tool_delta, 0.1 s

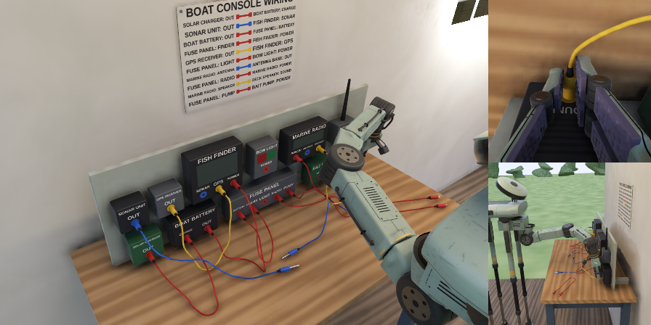R 417 795 1165, -12 98 17, -80 1 -60, 11. Base. Camera 853, 0 56 83, 100 -1 0

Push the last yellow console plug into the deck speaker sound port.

R502500501499501499511 B500500500
